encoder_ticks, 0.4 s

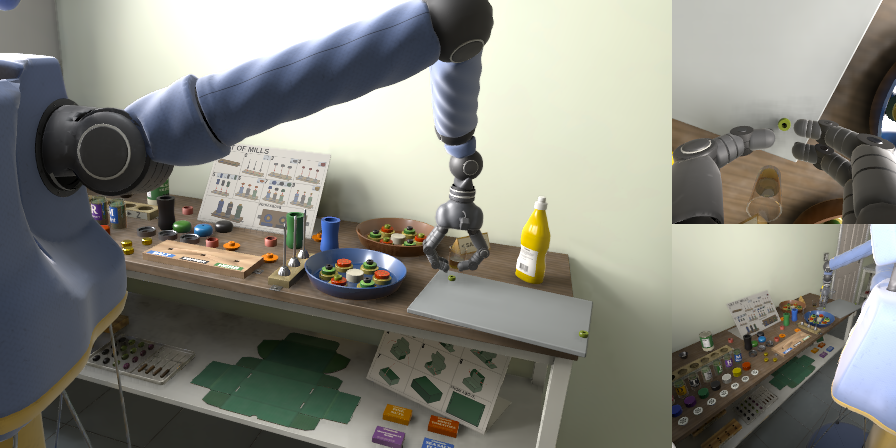R joints -12 116 -19 96 -55 22 11, 531 -838 40, 0 0 -100, 0 100 0, 20, tips 0 -22 159, 15 20 161, -15 21 160. Torso joints 549. Base. Camera -792 -680 577, 94 10 -32, 12 -99 5
1910,3373,1830,3140,1422,2303,2177,20,0,-22,159,15,20,161,-15,21,160,549,0,0,2048

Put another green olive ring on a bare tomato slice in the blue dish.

1892,3356,1838,3138,1432,2285,2179,14,0,-17,159,15,15,160,-15,17,160,549,0,0,2048
